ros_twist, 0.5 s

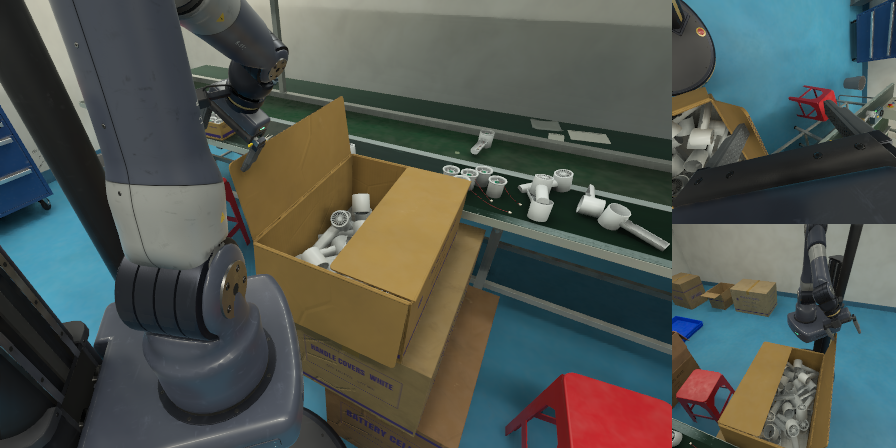R 103 392 1075, -41 39 -82, -60 57 57, 110. Camera 159 -309 1381, 19 77 -61, 97 -25 -1

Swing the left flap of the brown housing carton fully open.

twist: {linear: {x: -0.143, y: 0.131, z: -0.120}, angular: {x: 0.00, y: 0.00, z: 0.00}}
gripper: {position: 0.110}
